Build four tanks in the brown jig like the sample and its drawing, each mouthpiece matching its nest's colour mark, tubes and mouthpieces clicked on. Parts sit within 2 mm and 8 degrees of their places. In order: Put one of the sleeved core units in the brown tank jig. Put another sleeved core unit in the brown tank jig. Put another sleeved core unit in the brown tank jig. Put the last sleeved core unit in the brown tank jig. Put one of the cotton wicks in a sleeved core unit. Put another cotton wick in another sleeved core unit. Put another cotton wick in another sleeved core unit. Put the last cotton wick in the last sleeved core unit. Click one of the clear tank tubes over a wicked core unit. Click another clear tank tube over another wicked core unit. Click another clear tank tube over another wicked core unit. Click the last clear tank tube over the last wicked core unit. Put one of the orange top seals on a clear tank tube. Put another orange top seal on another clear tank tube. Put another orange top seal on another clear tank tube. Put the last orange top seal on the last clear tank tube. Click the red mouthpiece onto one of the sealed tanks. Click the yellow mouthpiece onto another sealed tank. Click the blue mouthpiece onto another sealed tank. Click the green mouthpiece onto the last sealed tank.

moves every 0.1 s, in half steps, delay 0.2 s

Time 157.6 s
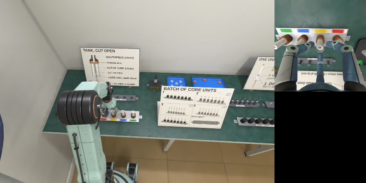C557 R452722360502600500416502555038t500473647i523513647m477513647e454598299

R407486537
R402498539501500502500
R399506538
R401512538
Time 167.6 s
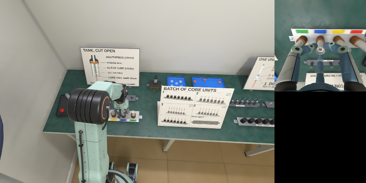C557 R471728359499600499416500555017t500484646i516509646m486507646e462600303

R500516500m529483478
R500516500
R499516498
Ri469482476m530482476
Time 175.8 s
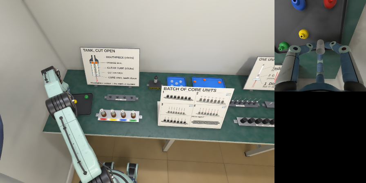C557 R364737398500600500416500554025t500480647i518511647m482510647e410650328

Rt500501500i498498499m502499499
Rt500504498i494496497m506497497
Rt500507496i490494494m510494494
Rt500510495i488493493m512493493
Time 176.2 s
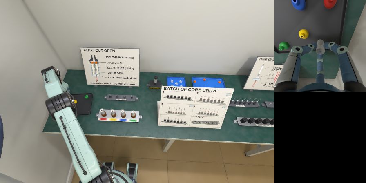C557 R364737398500600500416500554020t500482647i516509647m484509647e410650328

R500492500t500509496m511494494
R502478499
R511458496
R530442489
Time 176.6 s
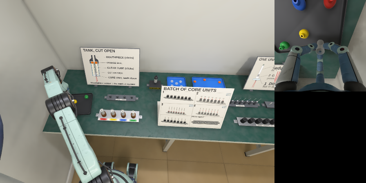C557 R364735398500600500416500554019t500482646i515509646m485508646e410648328

R552436485
R572442477
R584452473
R587458471
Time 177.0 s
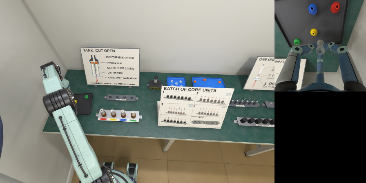C557 R375722394500600500416500554019t500482646i515509646m485508646e418632324

R591462470
R593468469
R595472468
R596474470
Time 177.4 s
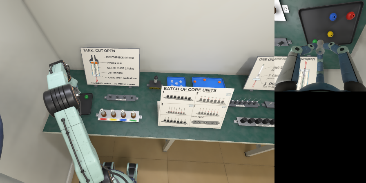C557 R395714388500600501416499554019t500482646i515509646m485508646e431616317

R594476471
R595478468
R595482468
R598484469
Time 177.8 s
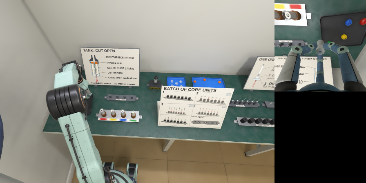C557 R415709381500600501416499554019t500482646i515509646m485508646e442605308

R597484468
R595486468
R595488468
R598490469
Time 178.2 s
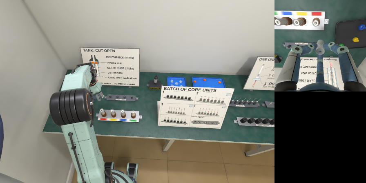C557 R437705374500600501416499554019t500482646i515509646m485508646e451599300

R598494469
R595496468
R597498468t500509496i490492494m510494495
R598502469
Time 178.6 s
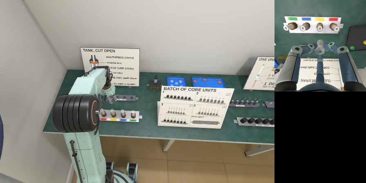C557 R458704367500600500416500554019t500482646i515509646m485508646e457595293

R598508469
R595514468500500500500
R582522473
R559532482
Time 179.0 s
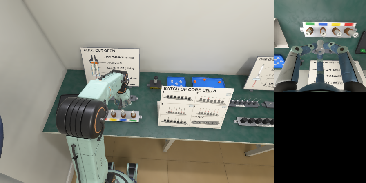C557 R480705360499600501416499554019t500482646i515509646m485508646e462594290

R533534490
R513526495
R504516499
R500508500
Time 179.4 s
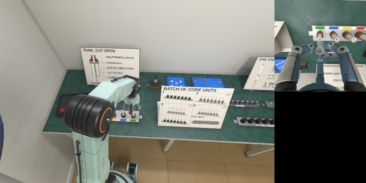C557 R488712357499600500416499554019t500482646i515509646m485508646e465595293

R498504501
hold
hold
hold
